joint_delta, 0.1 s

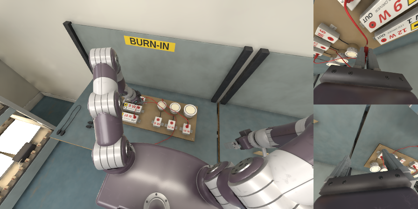R joints 42 -5 42 120 32 23 -106, 283 -324 263, 17 12 -98, -58 82 0, 94. L joints 22 55 2 112 -87 -24 17, 477 259 143, 33 -31 -89, 76 65 6, 12. Torso joints 831. Base. Camera 9 18 893, 52 14 -84, 25 -97 0

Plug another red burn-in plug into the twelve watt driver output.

R498502499499498499504500 L554590471388465391568488 B500500500
